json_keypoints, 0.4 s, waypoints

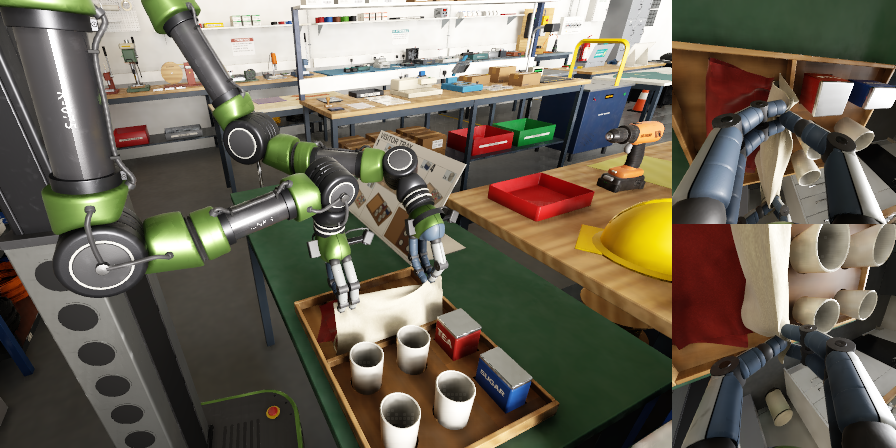R 361 -180 117, 9 -46 -89, 17 -87 46, 0, tips 0 -5 141, 12 6 144, -12 6 144. L 551 -147 119, 6 -27 -96, 19 -94 27, 0, tips 0 4 141, 12 -6 144, -12 -5 144. Base. Camera 254 -704 579, 16 87 -47, 98 -21 -4
{"right": {"points": [350.5, -125.8, 223.0, 359.3, -171.7, 112.1, 362.8, -189.1, 121.3], "thumb": [0.0, -5.2, 141.3], "index": [11.5, 5.7, 144.1], "middle": [-11.5, 5.9, 143.6]}, "left": {"points": [544.0, -114.8, 234.1, 552.6, -156.3, 121.4, 548.9, -137.4, 115.9], "thumb": [0.0, 3.8, 141.3], "index": [11.5, -6.3, 144.5], "middle": [-11.5, -4.9, 144.3]}, "base": [0.0, 0.0, 0.000]}

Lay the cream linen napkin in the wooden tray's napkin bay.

{"right": {"points": [338.9, -69.8, 179.3, 348.4, -119.6, 70.0, 351.7, -136.7, 80.0], "thumb": [0.0, 9.2, 132.9], "index": [11.5, -7.4, 138.0], "middle": [-11.5, -6.4, 137.7]}, "left": {"points": [529.0, -41.7, 184.3, 541.5, -102.0, 80.9, 538.0, -84.4, 72.1], "thumb": [0.0, -10.9, 133.1], "index": [11.5, 6.9, 137.7], "middle": [-11.5, 8.5, 137.6]}, "base": [0.0, -0.1, 0.000]}
